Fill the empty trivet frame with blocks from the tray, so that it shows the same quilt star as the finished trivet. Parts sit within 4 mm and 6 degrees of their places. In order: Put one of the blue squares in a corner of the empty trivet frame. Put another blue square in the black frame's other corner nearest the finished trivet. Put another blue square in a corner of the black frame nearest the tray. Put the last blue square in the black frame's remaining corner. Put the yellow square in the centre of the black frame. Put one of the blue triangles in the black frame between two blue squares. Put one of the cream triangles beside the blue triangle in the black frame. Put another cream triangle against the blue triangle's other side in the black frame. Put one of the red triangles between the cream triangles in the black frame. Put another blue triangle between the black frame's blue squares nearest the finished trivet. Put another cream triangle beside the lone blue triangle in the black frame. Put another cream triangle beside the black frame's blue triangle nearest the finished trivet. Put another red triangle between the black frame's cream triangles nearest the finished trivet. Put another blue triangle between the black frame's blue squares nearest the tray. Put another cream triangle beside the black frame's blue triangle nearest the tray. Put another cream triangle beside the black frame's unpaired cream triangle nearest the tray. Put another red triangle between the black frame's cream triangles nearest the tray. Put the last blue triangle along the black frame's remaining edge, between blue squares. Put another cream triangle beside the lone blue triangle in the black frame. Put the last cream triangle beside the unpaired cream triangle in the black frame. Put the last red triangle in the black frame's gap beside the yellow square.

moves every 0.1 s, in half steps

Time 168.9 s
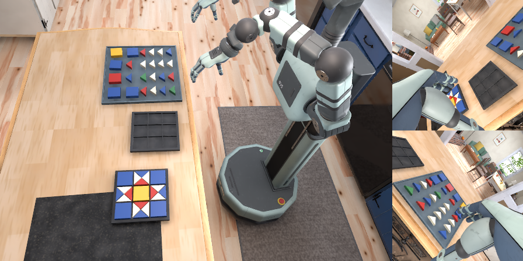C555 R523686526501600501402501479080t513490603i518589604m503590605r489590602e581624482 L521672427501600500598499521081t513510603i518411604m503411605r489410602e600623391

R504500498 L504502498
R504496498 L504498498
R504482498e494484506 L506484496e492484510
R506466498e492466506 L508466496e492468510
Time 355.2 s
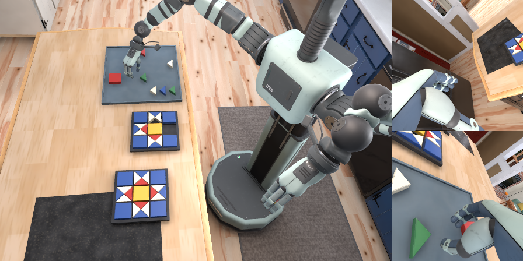C555 R445742498502600501437502423031t513518604i520561606m506561605r492534556e510645507 L558652315501600500583499556081t513510603i518411604m503411605r489410602e648615337

R478498567500576502500
R478498567500574502500e505516520
R480498561500570500500
R484498555502562500500
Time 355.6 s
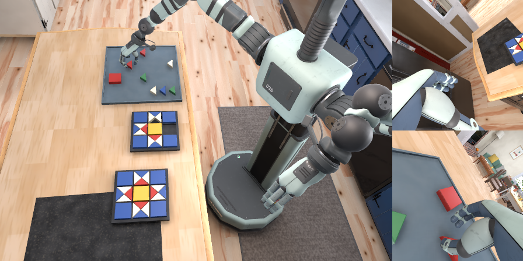C555 R439742512502600500406502466031t513518604i520561606m506561605r492534556e513643511 L558651315501600500583499556081t513510603i518411604m503411605r489410602e648615337

R487500542502550502500
R493502526502534502500
R500504514500518500500
R504502504500508500500
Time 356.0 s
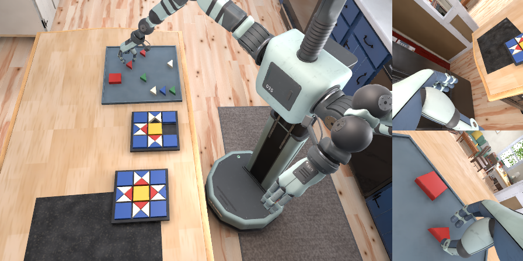C555 R437743518502600500401502488031t513518604i520561606m506561605r492534556e513643511 L558652315501600500583499556081t513510603i518411604m503411605r489410602e648615337

R506500500
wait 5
R506498496
hold
hold
hold
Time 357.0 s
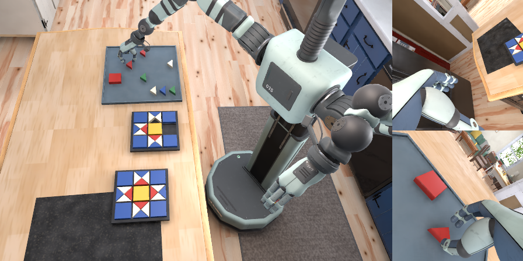C555 R437743518502600500401502488031t513518604i520561606m506561605r492534556e513643511 L558652315501600500583499556081t513510603i518411604m503411605r489410602e648615337

R508504498500500502500
R508510500500500504500
R508516500
R508514498
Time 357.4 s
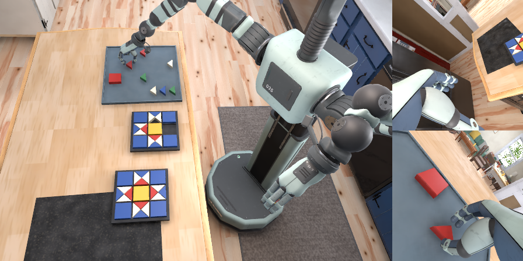C555 R437746518500600500401500488031t513518604i520561606m506561605r492534556e512645511 L558652315501600500583499556081t513510603i518411604m503411605r489410602e648615337

R508514498
R508512498
hold
hold
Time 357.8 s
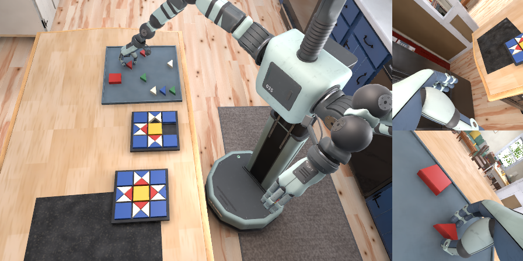C555 R437748518500600500401500488031t513518604i520561606m506561605r492534556e512647512 L558652315501600500583499556081t513510603i518411604m503411605r489410602e648615337

R506496496
hold
Rt500501500i500496499m500498500
Rt500504501i500493500m500495500
Rt500504500i500494500m500495500
Rt500505500i500495500m500494500
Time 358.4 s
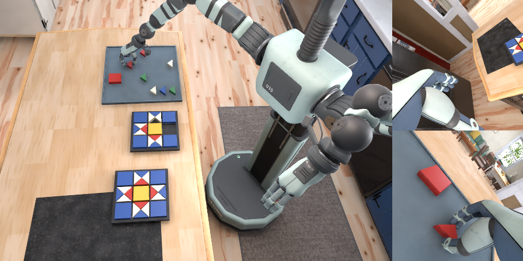C555 R437748518500600500401500488024t513520605i520556606m506557605r492534556e512647512 L558652315501600500583499556081t513510603i518411604m503411605r489410602e648615337

Rt500505500i500494500m500494500
Rt500502500i500494500m500494500
Rt500503499i499498499m500499499
Rt500508497i499497498m499498498r500500498
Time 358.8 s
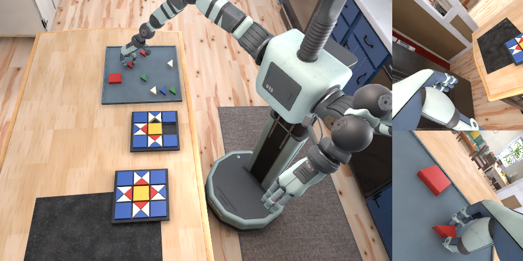C555 R437748518500600500401500488019t513521605i520552606m506553606r492534556e512647512 L558652315501600500583499556081t513510603i518411604m503411605r489410602e648615337

Rt501511497
R508490498i499496499m500496499r500500497
R508482498i499495499
R508472496r500500498
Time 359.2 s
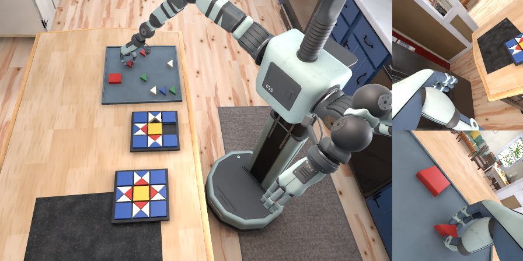C555 R437747518500600500401500488018t513523604i520553606m505554606r492534553e512646511 L558652315501600500583499556081t513510603i518411604m503411605r489410602e648615337

R510468494500500500500m500495498r500500498
R511468484500506500500
R517474469500516500500r500500498
R526482445500530500500
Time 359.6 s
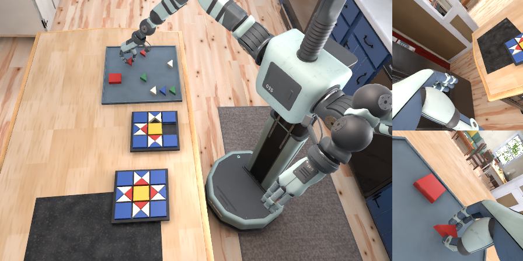C555 R438741515500600500400500494017t513523604i520553606m505553605r492534551e514639509 L558651315501600500583499556081t513510603i518411604m503411605r489410602e648615337

R539492421500542500500r500500498e486478454
R548498398500552500500e478484437
R554500384500560500500e467492413
R556502382500562500500r500501499
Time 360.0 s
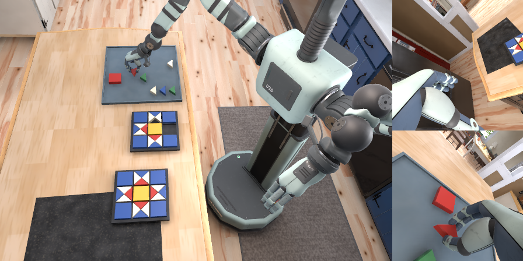C555 R446740495500600500404500529017t513523604i520553606m505553605r492534549e512631497 L558652315501600500583499556081t513510603i518411604m503411605r489410602e648615337

R556502380500564500500
R556502380500566498500
R558500378500566498500i499494498r500501499
R558500378500566500500
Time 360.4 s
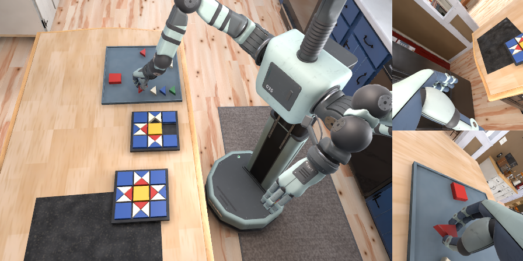C555 R457740470500600501427500569017t513523604i520553606m505553605r492535548e507632470 L558652315501600500583499556081t513510603i518411604m503411605r489410602e648615337

R558500378500566500500
R556500382500566500500
R552500386500562500500
R547502402498554500500
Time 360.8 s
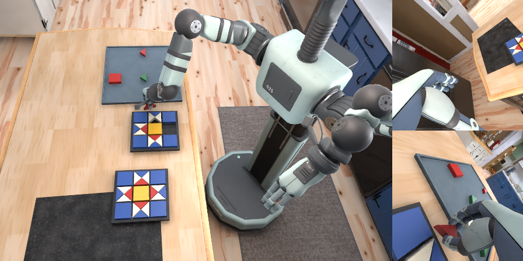C555 R468740445500600501466499594017t513523604i520552605m505553605r492536547e509640447 L558652315501600500583499556081t513510603i518411604m503411605r489410602e648615337

R541504421498544500500
R530506449500530500500e516542443
R519508473500516500500e513532458
R512506490500506500500
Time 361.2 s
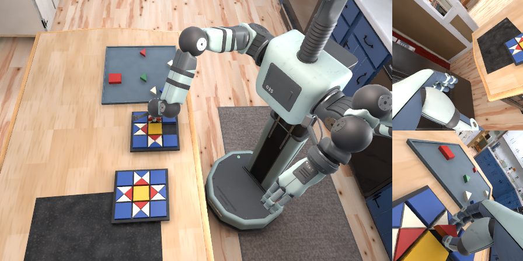C555 R473741433500600501489499599017t513523604i520552605m505553605r492536547e513645436 L558652315501600500583499556081t513510603i518411604m503411605r489410602e648615337

R506504498
hold
hold
hold
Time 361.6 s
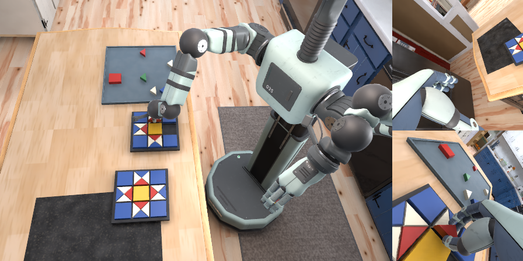C555 R473741432500600501489499599017t513523604i520552605m505553605r492536547e513645435 L558651315501600500583499556081t513510603i518411604m503411605r489410602e648615337

R506502506500504500500
R506506508500506500500
R506510508
R504510504
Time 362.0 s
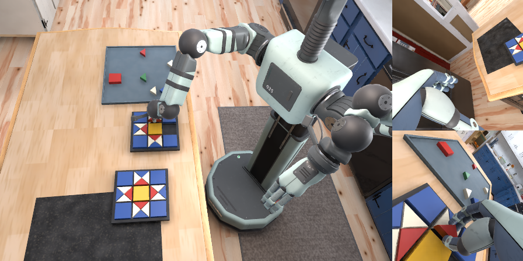C555 R473743433500600501492499600017t513523604i520552605m505553605r492536547e512646435 L558651315501600500583499556081t513510603i518411604m503411605r489410602e648615337

R504510502
R506510502
R508508504
R506504504
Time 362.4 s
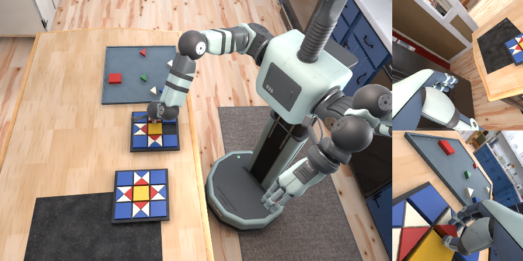C555 R473744433500600501492499600017t513523604i520552605m505553605r492536547e512648435 L558652315501600500583499556081t513510603i518411604m503411605r489410602e648615337

R506502504
hold
hold
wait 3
R508502504
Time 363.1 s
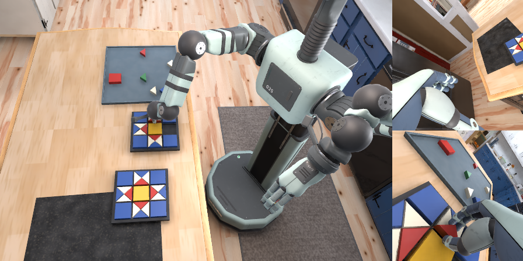C555 R473744433500600501492499600017t513523604i520552605m505553605r492536547e512648435 L558651315501600500583499556081t513510603i518411604m503411605r489410602e648615337

hold
hold
hold
Rt500504499i499497499m500498499
